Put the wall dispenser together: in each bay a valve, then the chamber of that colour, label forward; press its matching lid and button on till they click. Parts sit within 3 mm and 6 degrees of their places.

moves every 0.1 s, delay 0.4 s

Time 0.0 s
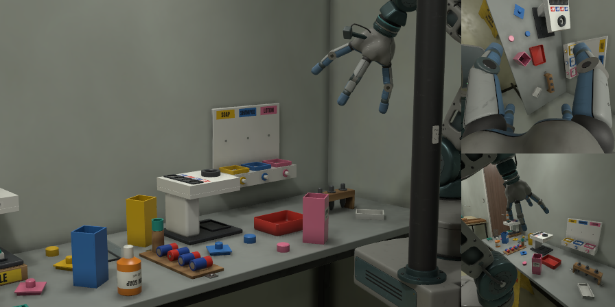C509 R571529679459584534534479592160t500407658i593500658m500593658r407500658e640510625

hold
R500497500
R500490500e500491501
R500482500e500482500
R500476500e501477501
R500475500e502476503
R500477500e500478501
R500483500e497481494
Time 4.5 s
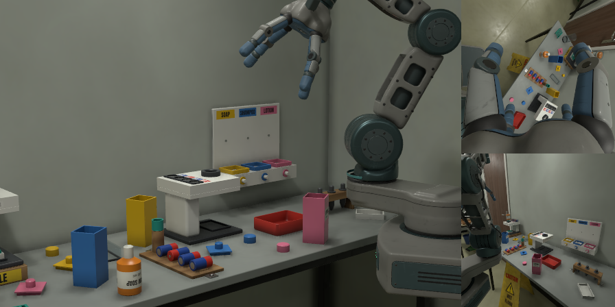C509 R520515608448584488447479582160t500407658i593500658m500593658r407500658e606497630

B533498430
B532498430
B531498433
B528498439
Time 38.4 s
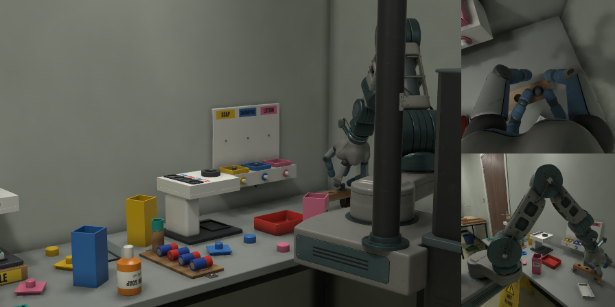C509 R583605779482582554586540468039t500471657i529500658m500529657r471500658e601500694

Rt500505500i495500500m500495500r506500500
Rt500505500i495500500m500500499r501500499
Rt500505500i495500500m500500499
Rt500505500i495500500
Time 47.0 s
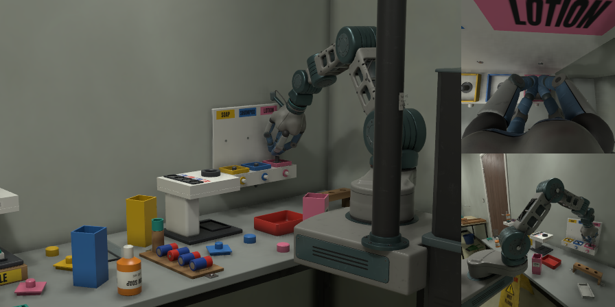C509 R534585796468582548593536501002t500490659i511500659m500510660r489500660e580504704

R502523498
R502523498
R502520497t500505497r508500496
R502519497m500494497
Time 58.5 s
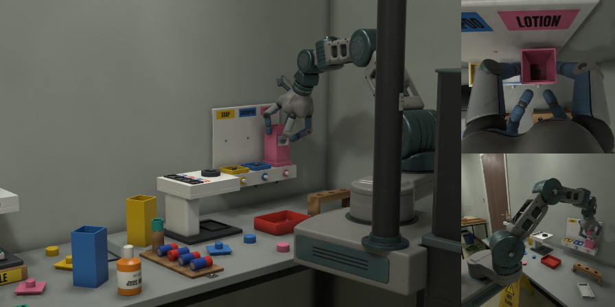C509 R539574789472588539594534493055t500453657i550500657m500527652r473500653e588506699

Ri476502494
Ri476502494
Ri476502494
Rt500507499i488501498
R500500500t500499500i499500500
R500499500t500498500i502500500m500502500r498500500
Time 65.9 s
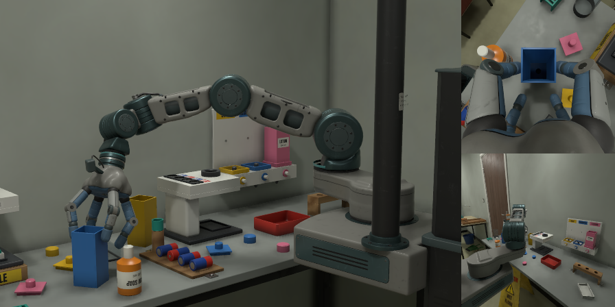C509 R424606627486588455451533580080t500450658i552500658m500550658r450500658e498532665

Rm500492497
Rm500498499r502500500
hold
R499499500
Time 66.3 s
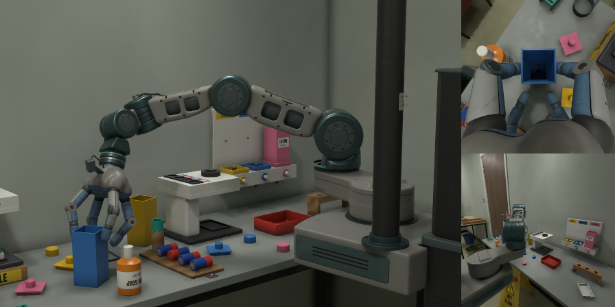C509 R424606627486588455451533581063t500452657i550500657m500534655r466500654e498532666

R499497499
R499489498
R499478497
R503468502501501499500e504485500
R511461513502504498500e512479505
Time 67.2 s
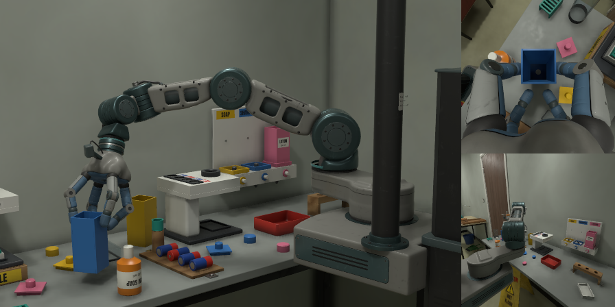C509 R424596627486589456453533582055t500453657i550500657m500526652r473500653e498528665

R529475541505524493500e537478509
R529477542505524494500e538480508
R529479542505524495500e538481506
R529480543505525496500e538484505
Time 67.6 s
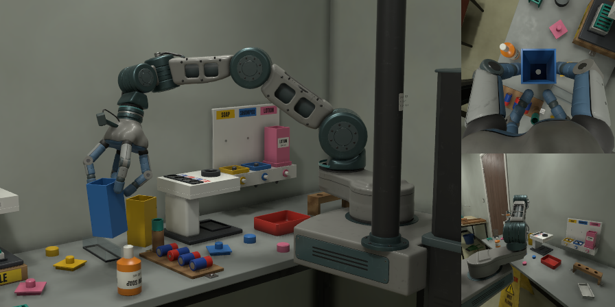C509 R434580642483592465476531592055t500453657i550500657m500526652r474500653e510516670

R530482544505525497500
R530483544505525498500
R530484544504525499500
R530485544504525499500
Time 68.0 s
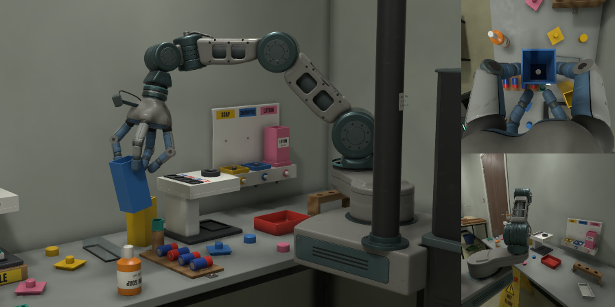C509 R446571660480595478513525596055t500453657i550500657m500526652r474500653e526507673

R531486544504525500500
R531488544504525501500
R531489545504525502500
R530490545504525503500e528496498
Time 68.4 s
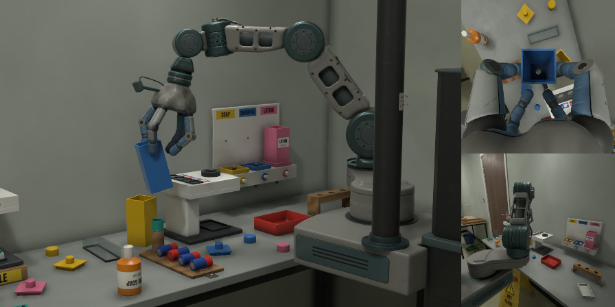C509 R459564680476597492548518586055t500453657i550500657m500526652r474500653e543501675

R531490545504525504500
R531491545504525505500
R531493545504525505500
R531495545503525506500
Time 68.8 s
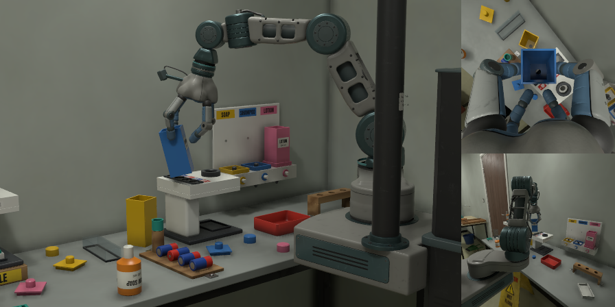C509 R470560697474597505573516567055t500453657i550500657m500526652r474500653e556497675

R532495545503524507500
R533496545503523508500
R532498545503520507500i475501494
R532499545503516506500i475501494
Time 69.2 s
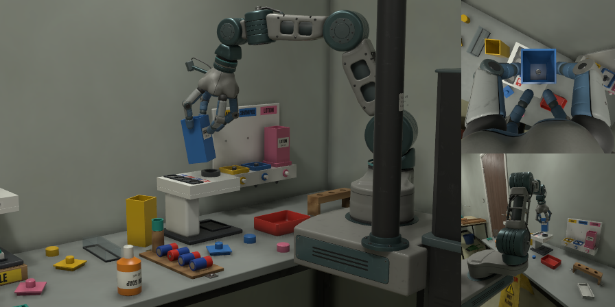C509 R484556719472594521592520533055t500453657i550500657m500526652r474500653e567495674

R532502546502511504500i475501494
R533504546501506503500i476501493
R532506545i476501493e511509517
R532509544i476501494
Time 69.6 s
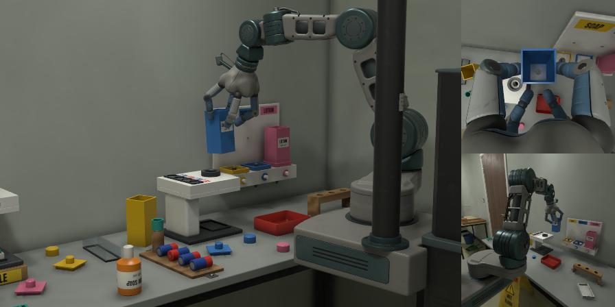C509 R498555739471590533595530503055t500453657i549500657m500526652r474500653e575494675

R531514541i476501494
R527518538i476501494
R521518530i476501494
R514516519i476501494
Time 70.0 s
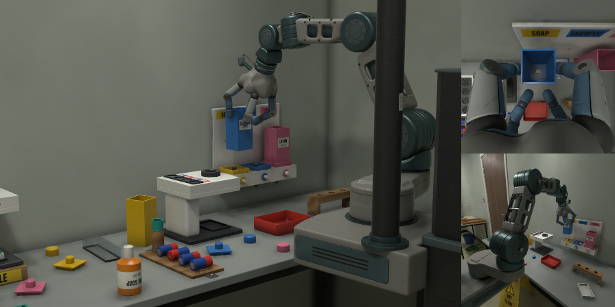C509 R511557758471588536594533496055t500452657i549500657m500526652r474500653e580496681

R507511510i476501494
R503506505i476501494
Ri476502494
Ri476502494
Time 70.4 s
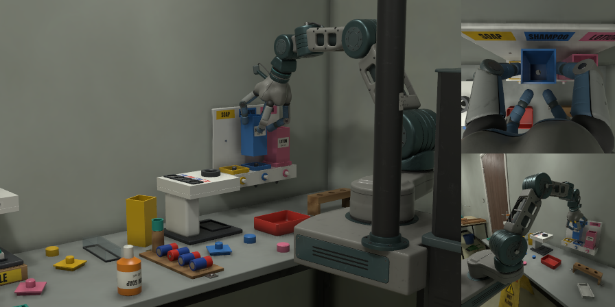C509 R522564773470588536594533496055t500452657i549500657m500526652r474500653e582500689

Ri476502494
Ri476502494
R500500500i476502494
Ri476502494
Ri476502494
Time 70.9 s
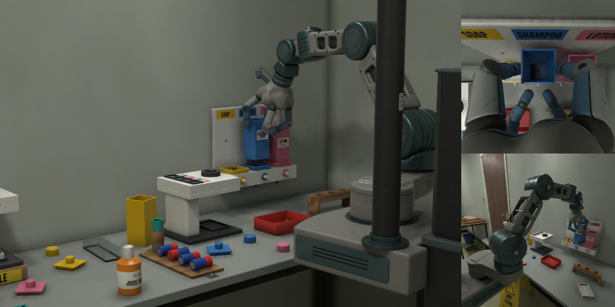C509 R523566775470588537594533496055t500452657i549500657m500526652r474500653e582501691

Ri476502494
R500501500501501500500i476502494
R500504501i476502494
R500508501501501500500i476502494
R500511501i476502493
R499512500501500500500i476502493
R499512500i476502494
R500511499i476502494
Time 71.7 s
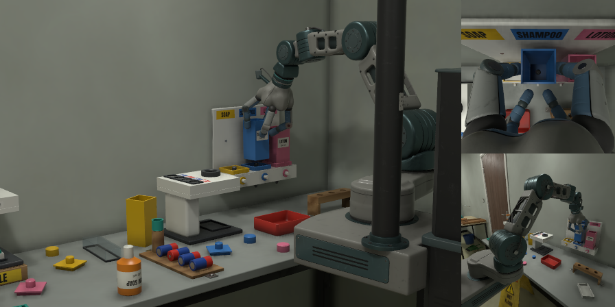C509 R523567775471588538594533496055t500452657i549500657m500526652r474500653e582501691

R500510500i476502494
R500507500i476502494
R500504500i476502494
Ri476502493
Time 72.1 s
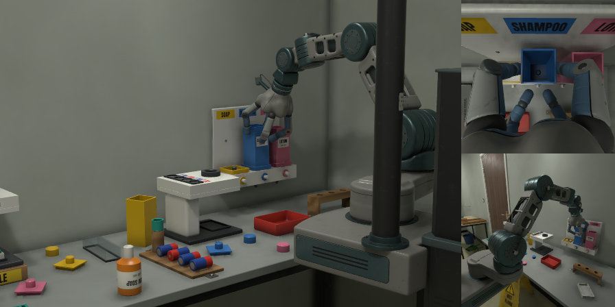C509 R523572775471588539594533496055t500452657i549500657m500526652r474500653e582502692

Ri476502493
Ri476502494
Ri476502494
Ri476502494
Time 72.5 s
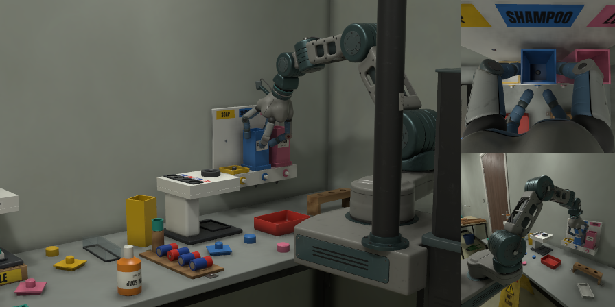C509 R523575775471587539594534496055t500452657i549500657m500526652r474500653e582502692

Rt500507499i487501498
R500500500t500499500i500500499
Rt500498500i502500500m500502500r498500500
R500499500t500496500i504500500m500505501r495500501
Rt500490500i509500500m500519503r481500503
R501498499t500486500i513500500m500525504r474500504
R501497499t500492500i508500500m500523504r477500503
R501495498t500501500i501500500m500515502r485500502
R502491497i496500500m500508501r492500501
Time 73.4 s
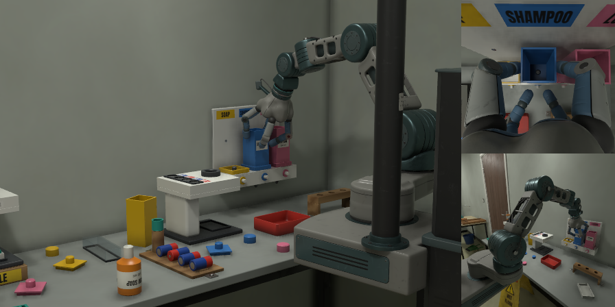C509 R523575775471587539594533496060t500449657i553500657m500528652r472500653e582502692

R503485495m500505500
R501476490500497498500t500499500i499500500m500505500r496500500
R496466482501493496500e504493486
R489462476504484492500i501500500r497500500
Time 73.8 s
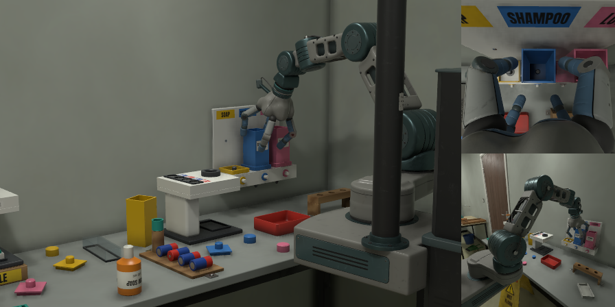C509 R523573775471587539594533496095t500439657i562500657m500553657r446500657e582502691

R483464472506474487500
R479472473507467484500
R478479474507464483500
R479484475507463483500
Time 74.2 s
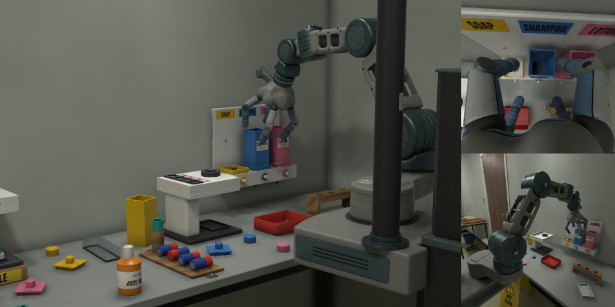C509 R523564771471588538595531501099t500441657i559500657m500559657r442500657e584499687

R478486476507463483500
R477490476506463484500
R477492476506463484500
R477494476506462485500
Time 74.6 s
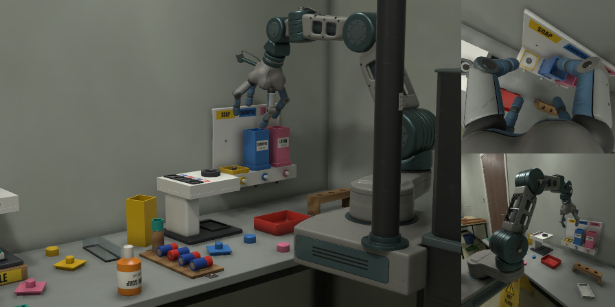C509 R517552760473590535592512538101t500440657i560500657m500560657r440500657e581496682

R476496475505462485500
R476499475505462486500
R475501476505462486500
R475503476505461487500
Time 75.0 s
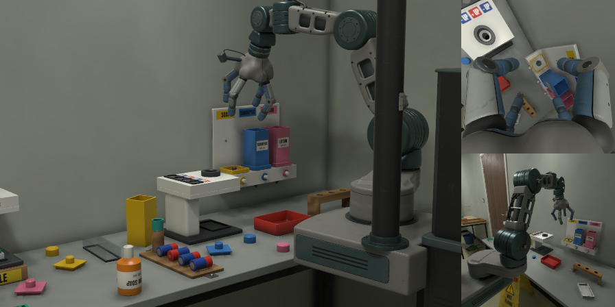C509 R508547750477592531558488580101t500440657i560500657m500560657r440500657e574494680

R475505476504461487500
R476506477504461488500
R475507477504461488500
R475509477503461488500
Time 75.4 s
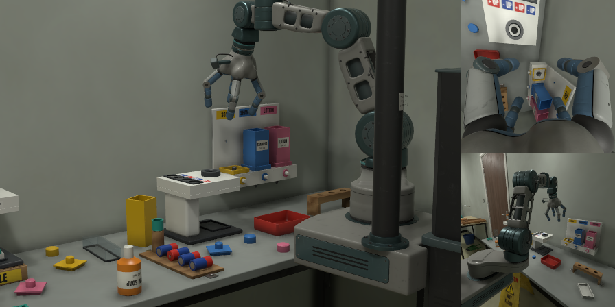C509 R497546738480595526495473596101t500440657i560500657m500560657r440500657e566494679

R475510478503461489500
R475512479502460490500
R475512479502460490500
R475513480502460491500
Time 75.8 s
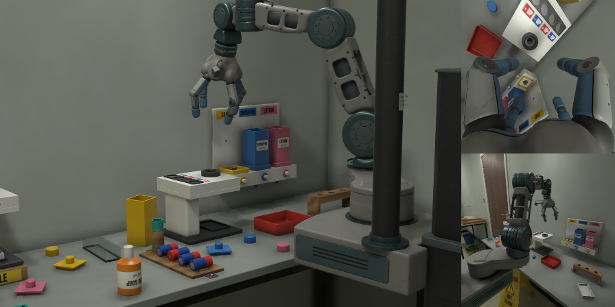C509 R487548727484596522439473575101t500440657i560500657m500560657r440500657e557493677

R475514480502460492500
R477514480501460492500
R476514480501460492500
R475516481500460493500e477510500
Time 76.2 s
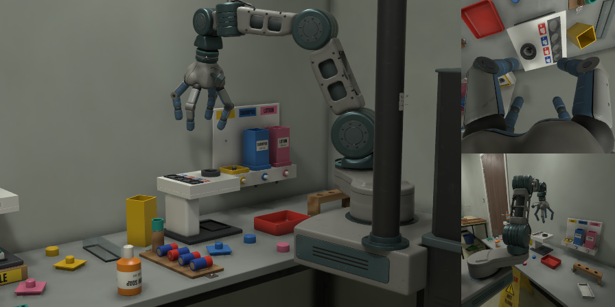C509 R478552719487598517408482534101t500440657i560500657m500560657r440500657e547494675

R476516481500460494500e478511500
R478516482500460494500
R476517481499459494500
R475518482499459495500
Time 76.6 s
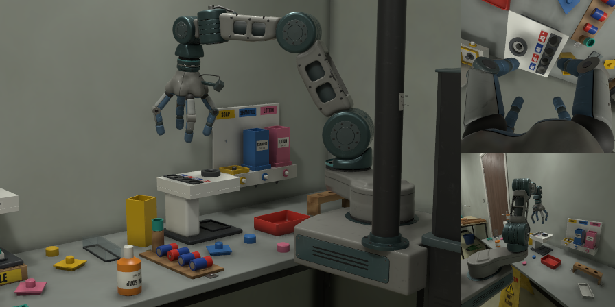C509 R466559709491599512405496468101t500440657i560500657m500560657r440500657e537496673

R477519484499460496500
R478520483498460497500
R476524481498460497500
R476528482498463497500
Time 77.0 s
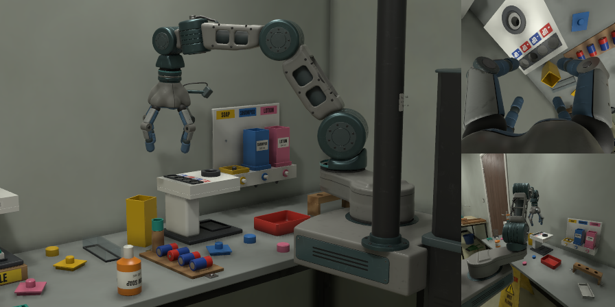C509 R456566701495600507440503420101t500440657i560500657m500560657r440500657e527501673

R476532482498470498500
R480531486498480499500
R487524491499489500500
R494515495
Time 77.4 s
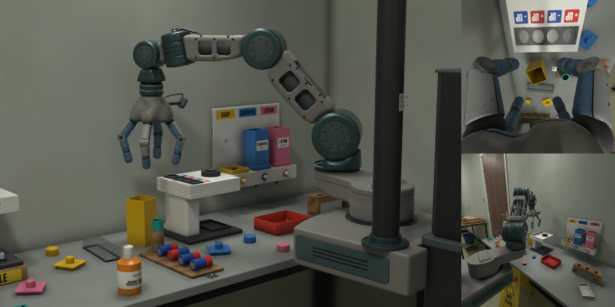C509 R446575693498600503495503400101t500440657i560500657m500560657r440500657e517506672

R498508497
hold
hold
hold
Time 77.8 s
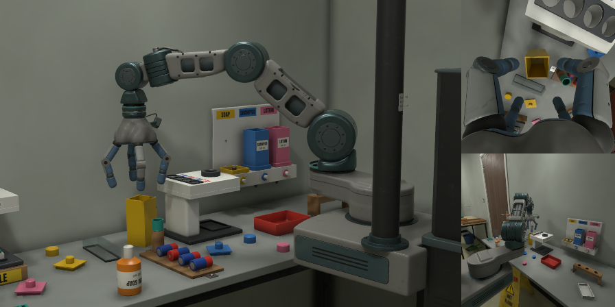C509 R438587687501600500528500404101t500440657i560500657m500560657r440500657e508513671

R500500500
hold
hold
hold
R499502498
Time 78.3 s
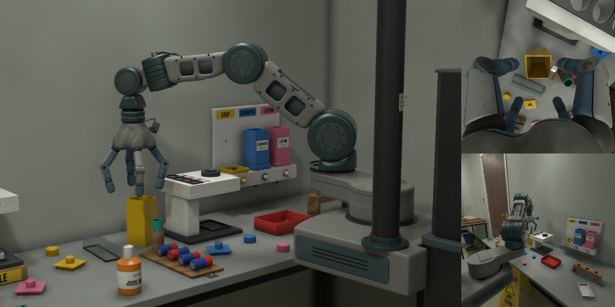C509 R437590686500600500528500404101t500440657i560500657m500560657r440500657e507514671

R497506496
R496512493
R496517492e496509499
R496518492
R497516495
R498514496
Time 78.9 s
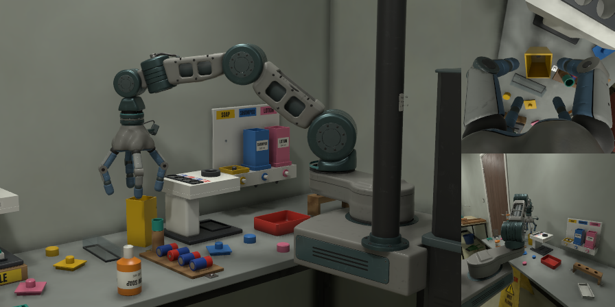C509 R437591685500600500528500404101t500440657i560500657m500560657r440500657e507514671

R499512497t500506500i494500500m500494500r506500500
R500508499t500512500i488500500m500488500r512500500
R500504500t500512500i488500500m500488500r512500500
Rt500512500i488500500m500488500r512500500
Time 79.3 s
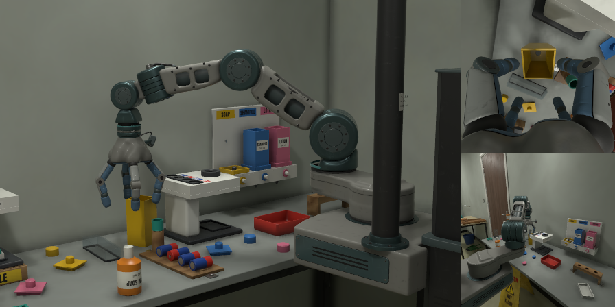C509 R435599682500600500528500404101t500440657i560500657m500560657r440500657e505517670

Rt500499500i501500500m500489500r512500500
Rt500504499i491500498m500494499r507500498
Rt500510497i480500495m500488496r512500496
Rt500517496i473500493m500483494r517500494
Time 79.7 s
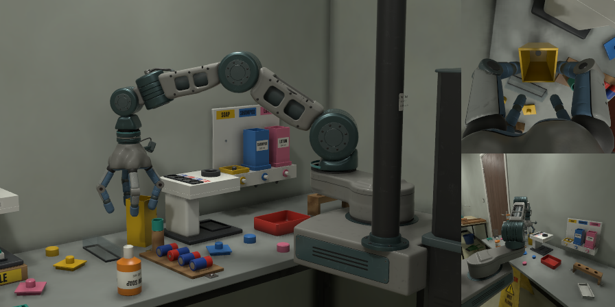C509 R435601682500600500528500404080t500450657i551500658m500549657r451500658e504518670

Ri476500494r514500496
Rt500515497i476500494m500492498r508500498
Rm500498500r502500499
hold
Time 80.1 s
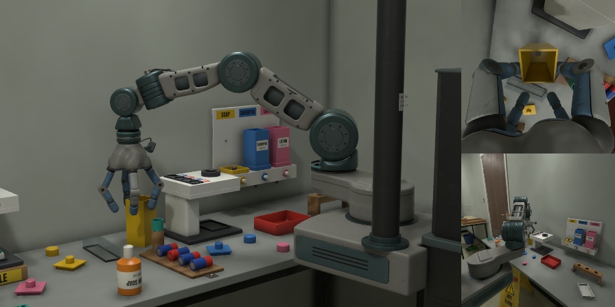C509 R435602682500600500528500404067t500452657i550500657m500537655r463500655e504518670

R500498500
R500496500
R500487502
R502475504499501500500
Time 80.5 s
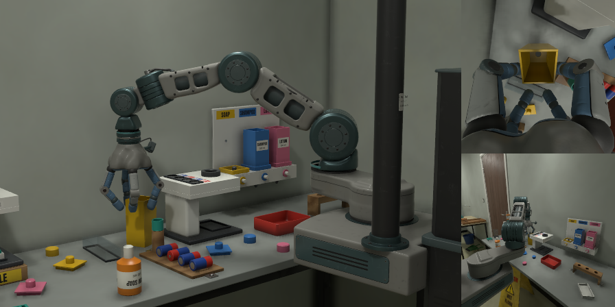C509 R435602682500600500528500404055t500452657i549500657m500527652r474500652e504518670

R505464502500505500500
R509458497500511500500
R510459489500516500500
R511466484500519500500
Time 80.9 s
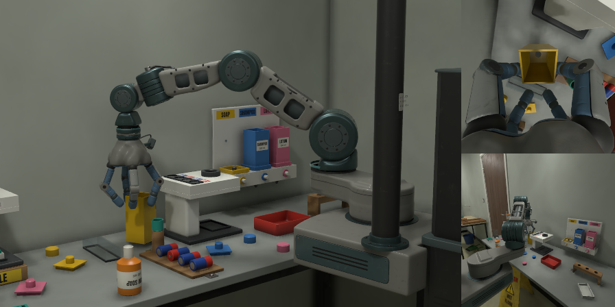C509 R435598682500600500528500404056t500452657i549500657m500527652r474500652e504518670

R510473478500519499500
R510479472500518499500
R508484468500518499500
R506490465500519500500
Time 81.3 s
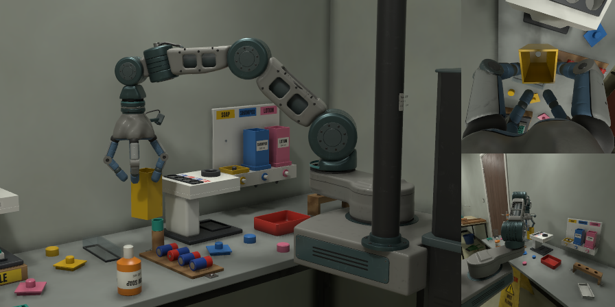C509 R439581680499600500510500401056t500452657i549500657m500527652r474500652e509511669

R502495464500519500500
R499500463499519500500
R495505464499518499500
R492509466500519499500
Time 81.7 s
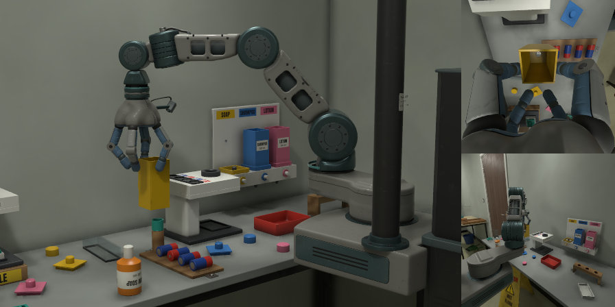C509 R443573668500600500483500402056t500452657i549500657m500527652r474500652e514504663

R488514468500519500500
R485517471500518500500
R482520477499518500500
R479523480499519500500
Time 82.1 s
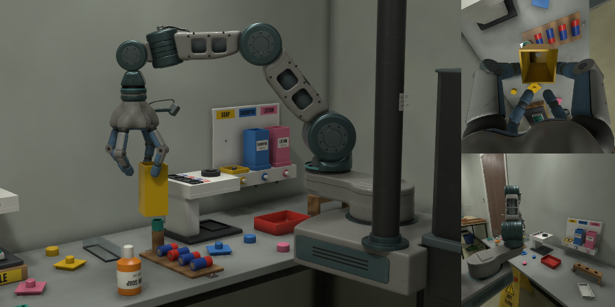C509 R442573654500600500459500409055t500452657i549500657m500527652r474500652e514502657

R479526484500518500500
R480529487500516500500
R483528490500512501500e483519494
R488522494500506501500e488515496
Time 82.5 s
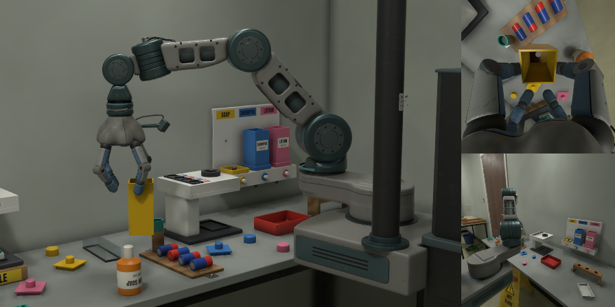C509 R435582641500600500433500426055t500452657i549500657m500527652r474500652e507506650

R494514496500502500500
R498507498
R499503499500500501500
hold
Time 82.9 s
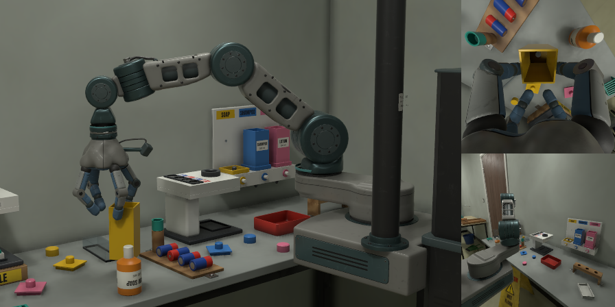C509 R427593635500600500419500441055t500452657i549500657m500527652r474500652e498513646

hold
hold
R502501500500500499500
R503502501499501499500
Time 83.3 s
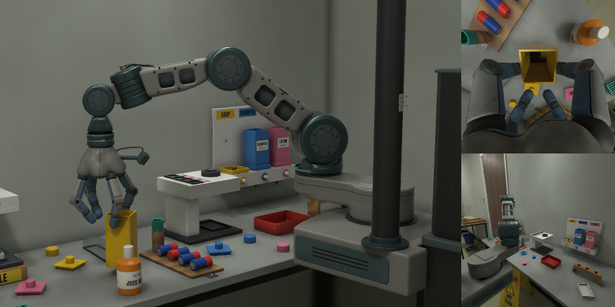C509 R426596635500600500419500442055t500452657i549500657m500527652r474500652e496515645

R502505500499501498500
R502507501499501498500
R502508500
R501508500
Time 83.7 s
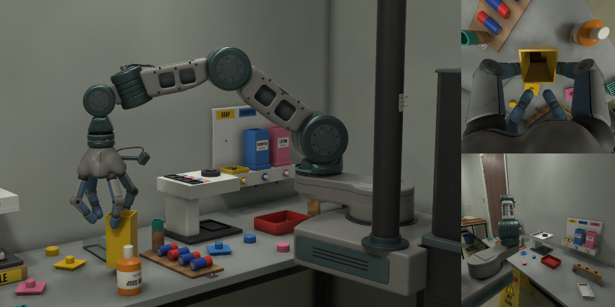C509 R426597635500600500419500442055t500452657i549500657m500527652r474500652e496515645

R500507500
R500506500
R500503500
R501501500
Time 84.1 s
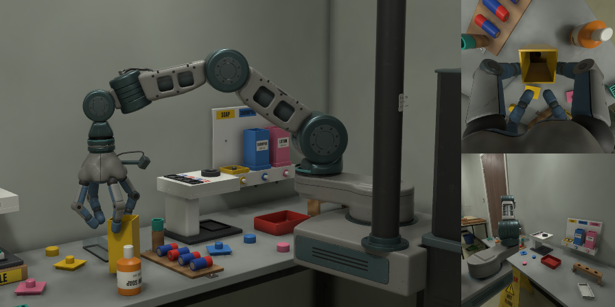C509 R427600635502600499418501443055t500452657i549500657m500527652r474500652e495516645

R500501500
R500501500
hold
hold
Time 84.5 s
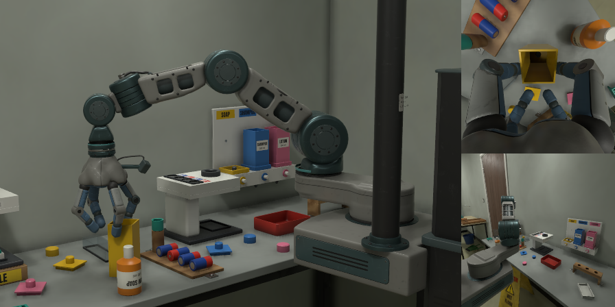C509 R427602635502600499418501443055t500452657i549500657m500527652r474500652e495517645

R500500500t500507499i488500498
R500499500t500499500i499500500
Rt500498500i502500500m500502500r498500500
Rt500496500i504500500m500505501r495500501
R501498500t500490500i509500500m500519503r481500503
R500497500t500487500i513500499m500525504r475500504
R500495500t500492500i508500500m500523503r477500504
R500493500t500500501i499500500m500515502r485500502
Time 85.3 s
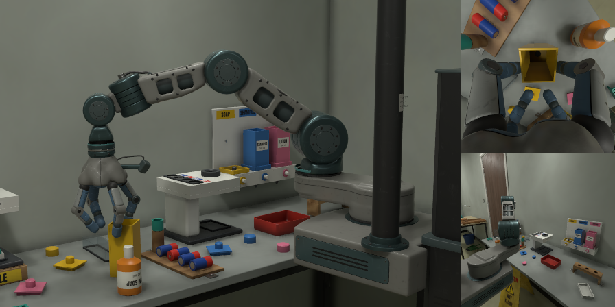C509 R427602635502600499418501443058t500450657i552500657m500527652r473500652e494517645

R500489500m500508501r492500501
R500483500500501500500t500503500m500504501r495500501
R501475501498508500500
R502469503496516500500t500499499i501500500m500503500r496500500
